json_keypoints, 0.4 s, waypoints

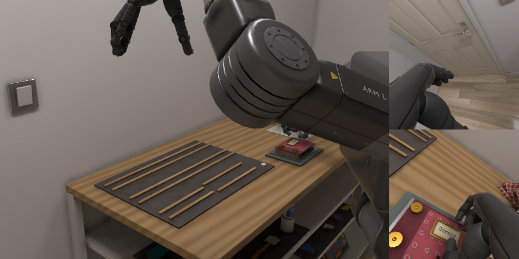R 74 -729 58, 7 11 -99, 81 -59 0, 19, tips 17 23 106, 17 70 108, 7 44 74, -10 41 65, -21 39 59. L 465 82 531, 0 0 -100, -100 0 0, 96, tips 15 12 123, 21 -106 124, 4 -106 125, -13 -107 122, -28 -104 102. Base. Camera 331 787 646, 8 -93 -35, -100 -9 0
{"right": {"points": [65.0, -741.8, 176.9, 58.1, -717.6, 58.0, 89.6, -740.7, 57.9], "thumb": [16.7, 22.9, 106.5], "index": [16.9, 70.4, 107.8], "middle": [6.6, 43.6, 74.1], "ring": [-9.5, 40.9, 65.1], "little": [-21.1, 39.3, 58.7]}, "left": {"points": [465.7, 81.6, 651.1, 407.5, 81.6, 531.2, 523.5, 81.6, 531.0], "thumb": [15.1, 12.0, 123.1], "index": [21.1, -105.7, 124.2], "middle": [4.0, -106.2, 125.3], "ring": [-12.5, -106.9, 121.5], "little": [-28.1, -104.4, 102.2]}, "base": [0.0, 0.0, 0.000]}

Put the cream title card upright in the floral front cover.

{"right": {"points": [64.9, -742.2, 183.6, 58.0, -717.8, 64.8, 89.5, -740.8, 64.6], "index": [16.9, 70.5, 107.8], "middle": [6.6, 43.7, 74.3], "ring": [-9.5, 40.0, 65.3], "little": [-20.8, 39.3, 58.6]}, "left": {"points": [465.7, 81.8, 651.1, 407.5, 81.7, 531.2, 523.5, 81.7, 531.0]}, "base": [0.1, 0.0, 0.000]}
